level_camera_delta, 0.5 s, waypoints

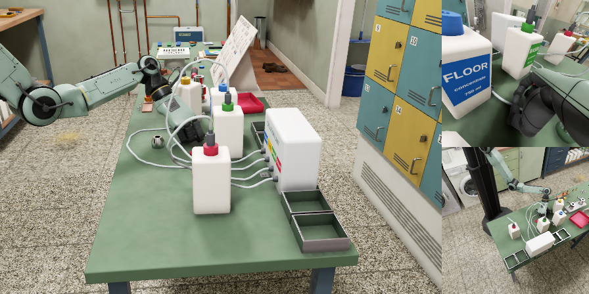R -78 519 1088, 31 93 18, 47 1 -88, 0, tips 24 44 129, 27 62 131, 8 54 76, -14 51 68. Camera 516, 0 45 90, 100 0 0

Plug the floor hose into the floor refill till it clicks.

R462502474500485499500t500508496i500492495m500500500r500501500
